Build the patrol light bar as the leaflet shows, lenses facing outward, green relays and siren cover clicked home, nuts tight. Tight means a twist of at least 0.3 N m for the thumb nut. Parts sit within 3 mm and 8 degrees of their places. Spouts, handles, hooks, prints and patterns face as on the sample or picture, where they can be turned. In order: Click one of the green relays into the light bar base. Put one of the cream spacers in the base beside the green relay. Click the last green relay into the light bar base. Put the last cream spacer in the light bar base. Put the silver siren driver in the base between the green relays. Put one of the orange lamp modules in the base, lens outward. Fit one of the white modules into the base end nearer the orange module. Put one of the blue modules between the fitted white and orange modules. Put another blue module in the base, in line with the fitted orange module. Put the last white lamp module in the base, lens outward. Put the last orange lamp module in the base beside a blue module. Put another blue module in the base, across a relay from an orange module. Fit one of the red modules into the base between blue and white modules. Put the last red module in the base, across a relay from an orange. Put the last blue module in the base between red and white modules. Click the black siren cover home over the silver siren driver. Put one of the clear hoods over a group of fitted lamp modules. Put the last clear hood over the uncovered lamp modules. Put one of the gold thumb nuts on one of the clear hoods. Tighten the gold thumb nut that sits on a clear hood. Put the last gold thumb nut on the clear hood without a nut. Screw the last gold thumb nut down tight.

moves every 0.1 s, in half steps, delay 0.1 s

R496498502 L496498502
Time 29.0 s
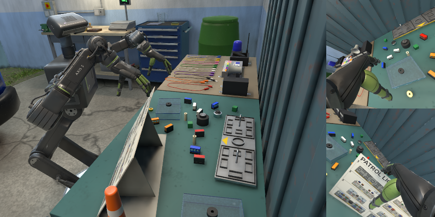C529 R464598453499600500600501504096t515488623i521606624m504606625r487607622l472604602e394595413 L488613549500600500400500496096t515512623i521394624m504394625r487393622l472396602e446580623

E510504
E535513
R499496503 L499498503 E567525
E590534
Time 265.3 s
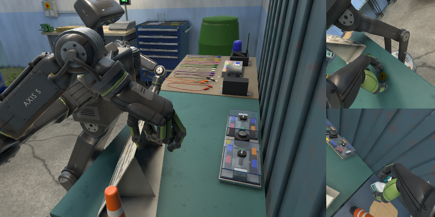C529 R492575340500600500600500495046t515516624i524577626m506577625r490540566l479539559e408571338 L471666546500600500556500583043t515482624i524424625m506424625r490460567l479461560e429586594

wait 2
L502500499
hold
Lt500494500i500506500m500506500
Lt500488500i500512500m500512500
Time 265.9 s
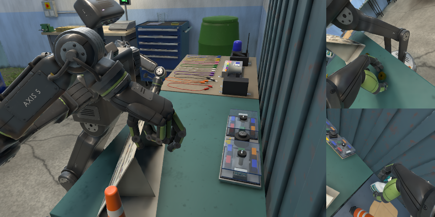C529 R492575340500600500600500495046t515516624i524577626m506577625r490540566l479539559e408571338 L472667546500600500556500583041t515481624i524425625m506425625r490460567l479461560e429586594

Li500512500m500512500
Lt500496500i500505500m500504500
Lt500496499i500502499m500502499r500500499l500500499
Lt501488497i499504499m500504498r500500497l500500497
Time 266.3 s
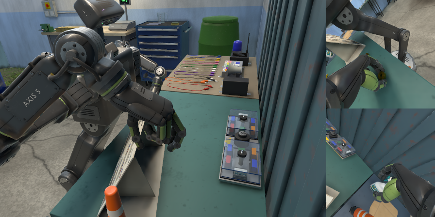C529 R492575340500600500600500495046t515516624i524577626m506577625r490540566l479539559e408571338 L472667546500600500556500583023t515472624i524435625m506434625r490460566l479461560e429586594

Lt502481494i499508497m500508496l501500497
Lt501489497i499505499m500506498r500500497
Lt501489497i499507498m500507498r500500497l501499497
hold
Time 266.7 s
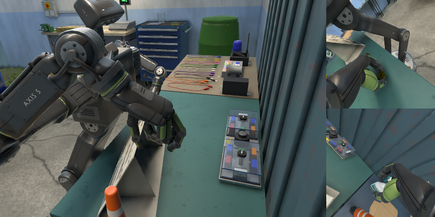C529 R492575340500600500600500495046t515516624i524577626m506577625r490540566l479539559e408571338 L472667546500600500556500583019t515470624i524436625m507435625r490460563l479461556e429586594

Lr500500497
Lr500500497l500500498
hold
L503496501r499499497l500500498
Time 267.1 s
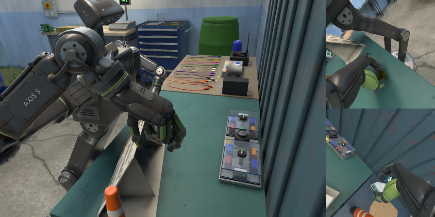C529 R492575340500600500600500495046t515516624i524577626m506577625r490540566l479539559e408571338 L472667546500600500556500583019t515470624i524436625m507435625r491460559l479460554e429586594

L506480498501498502500e491502499
L512464492501492502500
L534454481500480500500i499506499r500499498l500499499
L555450467500468500500
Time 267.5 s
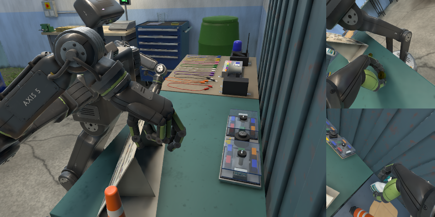C529 R491575340500600500600500495046t515516624i524577626m506577625r490540566l479539559e408571338 L475660544500600500550500587019t515470624i524436625m507435625r490459557l479460552e429586594

L574456457500458500500t501488496i499506498m499508497r500499499l500499499e535520510
L585468451500450500500t501486496i499507498m499509497r500498499l500499499e548522512
L589480450500448500500t501483495i499508497e559512514
L589486450500448500500m500509496e570504513
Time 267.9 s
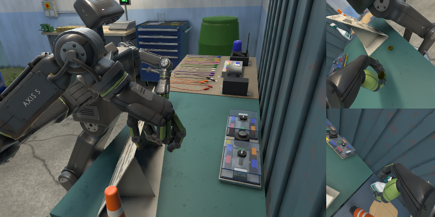C529 R492575340500600500600500495046t515516624i524577626m506577625r490540566l479539559e408571338 L493653534500600501516499599019t515470624i524437625m506436625r490457556l478458551e440590597

L588488448500448500500t502481494i499509497m500510496e573500512
L588488448499446498500e578496506
L588490448499446498500e583486504
L588490448499448498500e594486497
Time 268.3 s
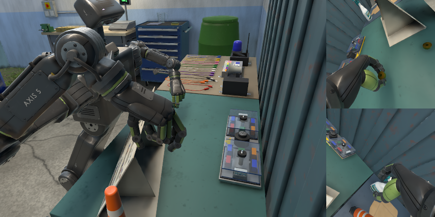C529 R492575340500600500600500495046t515516624i524577626m506577625r490540566l479539559e408571338 L512650522499600501476499597018t515470624i524437625m506436625r490457556l478458551e458588599

L588490448499448498500
L588488446499446498500
L582488442500448500500
L574490438502450499500
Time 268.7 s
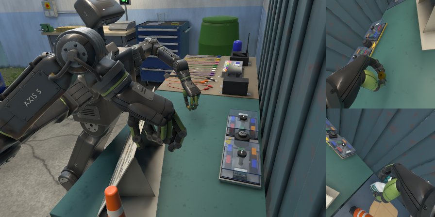C529 R492575340499600500600501495046t515516624i524577626m506577625r490540566l479539559e408571338 L531648510498600501441499580018t515470624i524437625m506436625r490457556l478458551e482583594

L567490429501448497500
L565488422501446497500
R498498501 L557488416501446497500
L550488410499446498500
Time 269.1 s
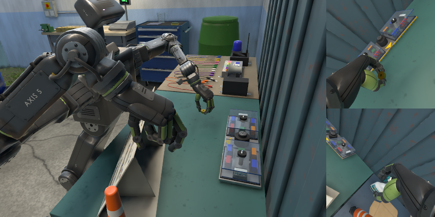C529 R492575340499600500600501495046t515516624i524577626m506577625r490540566l479539559e408571338 L545646493498600501414498551018t515470624i524437625m506436625r490457556l478458551e509576578

L541486407499448498500
L532486405499448498500
L527488403499446498500t502483495i498507498m499509497
L525488403499446498500t502481494i498508498m499510496
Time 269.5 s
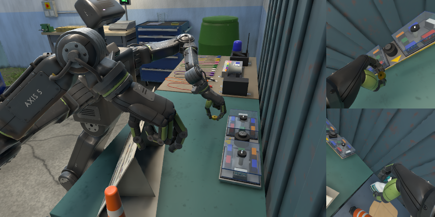C529 R492575339499600500600501495046t515516624i524577626m506577625r490540566l479539559e408571338 L554643471499600500401499513018t515470624i524437625m506436625r490457556l478458551e528575550

L523488402500448500500
L523488402500448500500t502482494e525500353
L523488404502448499500
L525486403502448499500
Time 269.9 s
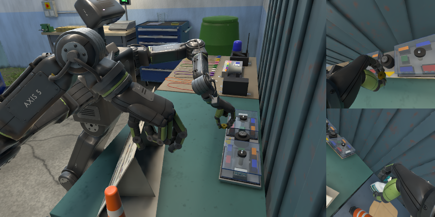C529 R492575339499600500600501495046t515516624i524577626m506577625r490540566l479539559e408571338 L559641449499600501404499473018t515470624i523437625m506436625r490457556l478458551e534576518

L524490406499450498500
L521494411499452498500
L520496420499458498500
Re500500500 L518502433499464498500e450530386
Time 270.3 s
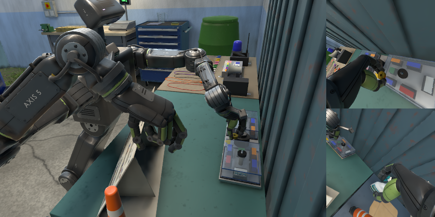C529 R492575339499600500600501495046t515516624i524577626m506577625r490540566l479539559e408571338 L564640429499600501420500440018t515470624i523437625m506436625r490457556l478458551e528580488

L513508449499472498500
L509514470500480500500
L506512485499490498500
L503506497499496498500t500488497i499506498m500508497
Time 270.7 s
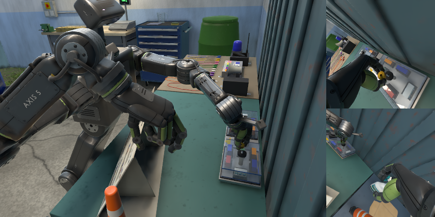C529 R492575339499600500600501495046t515516624i524577626m506577625r490540566l479539559e408571338 L566643420499600501430500428018t515470624i523437625m506436625r490457556l478458551e519585472

Lm500507497
hold
hold
hold
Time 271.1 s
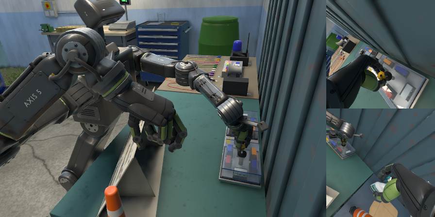C529 R492575340499600500600501495046t515516624i524577626m506577625r490540566l479539559e408571338 L567643420499600501431500428019t514471624i523437625m506436625r490457556l478458551e518585472

L497496505
L496496506
L494496506
L496496506
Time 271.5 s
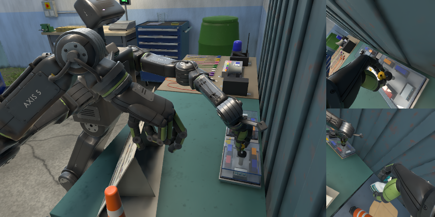C529 R492575339499600500600501495046t515516624i524577626m506577625r490540566l479539559e408571338 L566643420499600501431500428019t514471624i523437625m506436625r490457556l478458551e519585473

hold
hold
hold
L501498502
L503500501497500499500
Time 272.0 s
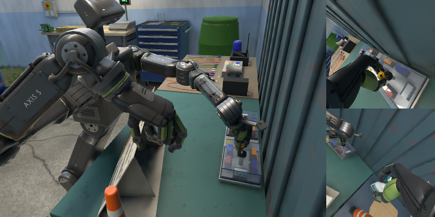C529 R492575339499600500600501495046t515516624i524577626m506577625r490540566l479539559e408571338 L567643420499600501431500428019t514471624i523437625m506436625r490457556l478458551e519585472

L504502501
L507502502497500499500
L503504503
L501506504
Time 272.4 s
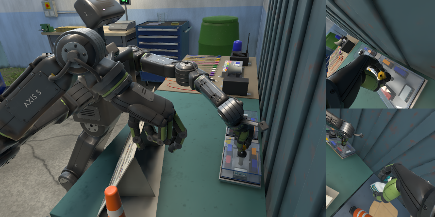C529 R492575339499600500600501495046t515516624i524577626m506577625r490540566l479539559e408571338 L568644419500600499430499428019t514471624i523437625m506436625r490457556l478458551e519586472

L501506502
L499506503
L497506503
L497506505
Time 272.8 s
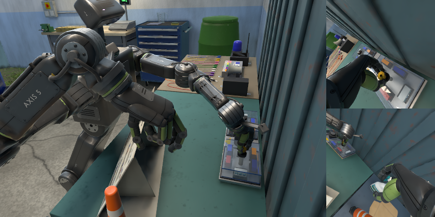C529 R492575339499600500600501495046t515516624i524577626m506577625r490540566l479539559e408571338 L568646419500600499431500428019t514471624i523437625m506436625r490457556l478458551e518587471

L497504503t502486496m500507498
L499496503t502483495
Li500506499m500508498
Lm500508497
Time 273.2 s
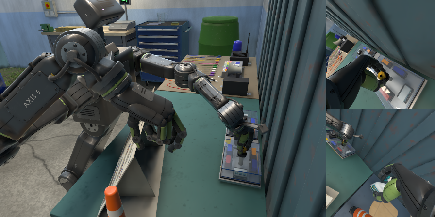C529 R492575339499600500600501495046t515516624i524577626m506577625r490540566l479539559e408571338 L568646419500600499431500428019t514470624i523437625m506436625r490457556l478458551e518587471

L497498505
Li499506498
hold
L499498503500506500500t501486496i499505498m500507497
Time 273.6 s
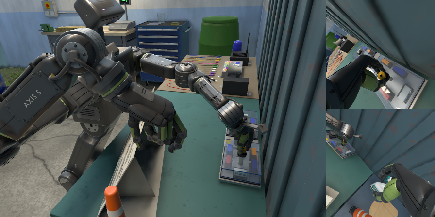C529 R492575339499600500600501495046t515516624i524577626m506577625r490540566l479539559e408571338 L568646419500600499431500428019t515471624i524438625m506436625r490457556l478458551e518587471

L499498503500526500500m500506498
L499498504499548498500m500507498e538508557
L499498504497572499500t502484495i499506498m500508497
L501496504497588499500t502481494i499507498m500509496e546514594
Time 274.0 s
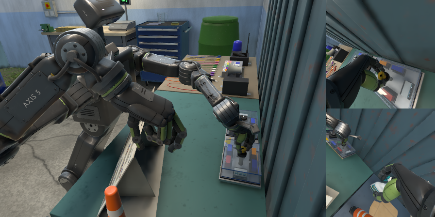C529 R492575339500600500600501495046t515516624i524577626m506577625r490540566l479539559e408570338 L568646419500600499410500456019t514471624i524438625m506436625r490457556l478458551e526588484

L501496504499596498500t502480494
L501496502499600498500e530498591
L501496502499602498500
L503496501499600498500
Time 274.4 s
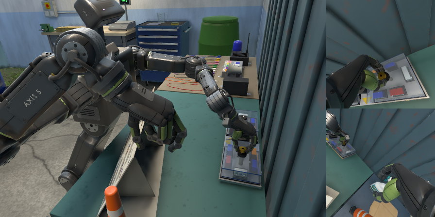C529 R492575340500600500600501495046t515516624i524577626m506577625r490540566l479539559e408571338 L568646419500600500404500529018t515471624i524438625m506436625r490457556l478458551e533589504

L503494501499592498500e509498554
L501494502497586499500
L500494500497582499500
L500494500497576499500
